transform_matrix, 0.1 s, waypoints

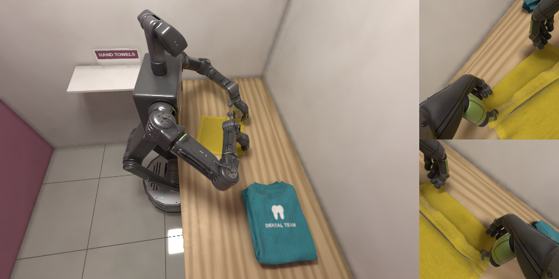R 426 -62 63, -11 4 -99, 99 6 -11, 38, tips 15 21 124, 21 73 125, 4 74 125, -13 73 121, -27 75 109. L 448 142 64, -11 -2 -99, -96 26 10, 37, tips 15 -21 124, 21 -73 125, 4 -73 125, -13 -74 122, -28 -76 110. Base. Camera 182 -688 1020, 7 56 -82, 100 -1 7
right matrix: -0.055 0.992 -0.110 0.426 0.998 0.059 0.037 -0.062 0.043 -0.107 -0.993 0.063; gripper: 0.038; thumb: 0.015 0.021 0.124; index: 0.021 0.073 0.125; middle: 0.004 0.074 0.125; ring: -0.013 0.073 0.121; little: -0.027 0.075 0.109
left matrix: -0.261 -0.959 -0.108 0.448 -0.964 0.264 -0.015 0.142 0.043 0.100 -0.994 0.064; gripper: 0.037; thumb: 0.015 -0.021 0.124; index: 0.021 -0.073 0.125; middle: 0.004 -0.073 0.125; ring: -0.013 -0.074 0.122; little: -0.028 -0.076 0.110
base: 0.000 0.000 0.000

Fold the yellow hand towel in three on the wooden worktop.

right matrix: 0.004 0.995 -0.098 0.448 0.999 0.001 0.051 -0.071 0.050 -0.098 -0.994 0.063; thumb: 0.015 0.020 0.124; ring: -0.013 0.074 0.121
left matrix: -0.212 -0.973 -0.094 0.473 -0.976 0.215 -0.022 0.145 0.042 0.088 -0.995 0.063; gripper: 0.038; little: -0.028 -0.076 0.109
base: -0.001 0.000 0.000
